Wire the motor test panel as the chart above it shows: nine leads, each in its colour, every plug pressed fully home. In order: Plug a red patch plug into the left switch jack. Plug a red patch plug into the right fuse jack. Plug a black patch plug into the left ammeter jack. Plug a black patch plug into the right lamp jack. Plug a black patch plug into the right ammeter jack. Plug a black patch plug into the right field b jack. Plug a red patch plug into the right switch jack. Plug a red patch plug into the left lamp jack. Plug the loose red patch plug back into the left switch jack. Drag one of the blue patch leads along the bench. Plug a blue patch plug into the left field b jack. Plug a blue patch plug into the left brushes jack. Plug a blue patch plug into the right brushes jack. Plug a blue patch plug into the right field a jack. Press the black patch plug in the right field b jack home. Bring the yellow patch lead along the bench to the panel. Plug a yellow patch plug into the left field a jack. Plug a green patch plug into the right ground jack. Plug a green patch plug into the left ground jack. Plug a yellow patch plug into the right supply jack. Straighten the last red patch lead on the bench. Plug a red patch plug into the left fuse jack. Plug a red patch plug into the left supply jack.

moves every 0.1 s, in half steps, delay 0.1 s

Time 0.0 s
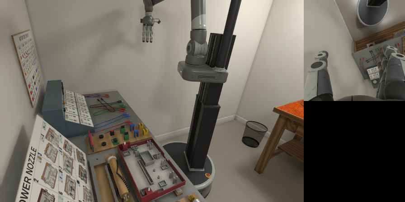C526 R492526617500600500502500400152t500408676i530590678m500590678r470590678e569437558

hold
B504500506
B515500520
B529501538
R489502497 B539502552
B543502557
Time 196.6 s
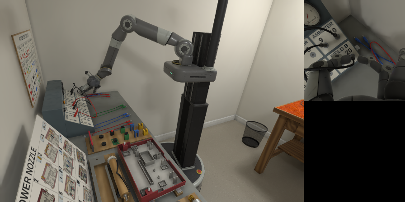C526 R367633554429571495518524595016t500479658i530625657m500518660r470625657e464499538

hold
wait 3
Rt500504500m500496500
Rt500505500m500495500
Rt500505500m500495500
Rt500504500m500495500
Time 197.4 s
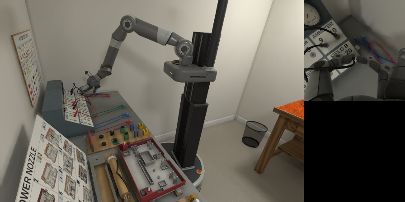C526 R367633554429571495518524595009t500482658i530625657m500515660r470625657e464499538

Rt500501500m500495500
R500500500t500498500m500495500
Rt500506496i500497503m500490494r500497503
Rt500514492i500493506m500481487r500493506
Rt500520488i500493506m500474480r500493506
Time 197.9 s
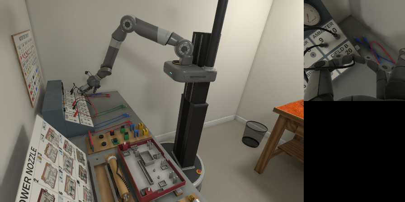C526 R367632554429571495518524595004t500483658i530624658m500510660r470624658e464499538

Ri500492506r500492506
R500502500i500492506m500473480r500492506
R497506499t500520487i500492506r500492506
R495510498i500492505m500472479r500492505
R492516497i500492505r500492505
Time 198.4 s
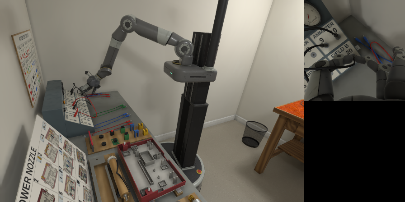C526 R367632554429570495518525595004t500484659i530612667m500511661r470612667e464499538

R491520496i500492505r500492505
R491524496i500492505r500492505
R488526495i500492505r500492504
hold
hold
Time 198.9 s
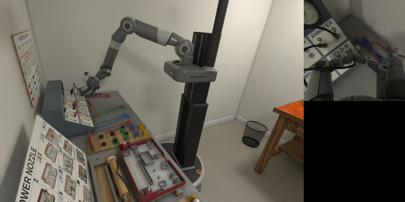C526 R366634553429570495518525595004t500484658i530600674m500511660r470600674e463502539

Ri500499500m500472480r500496502
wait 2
Rt500519488i500498500
hold
R495512498t500517490i500501500m500475483r500503498
R499504498t500508494i500513493m500487491r500514492
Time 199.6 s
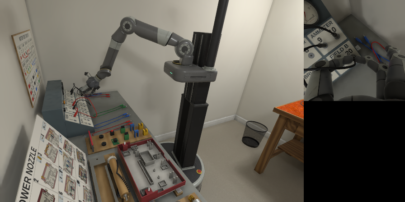C526 R366634553429570495518525595004t500484658i530596675m500511660r470595677e463502539

R503498501t500497499i500518490m500503498r500522487
R503498501t500494500i500516490m500509500r500521486
R507492501t500493501i500516489m500511500r500516489
R513484500t500494500i500513490m500509501r500511491
R525480496503502505500t500497500m500503500
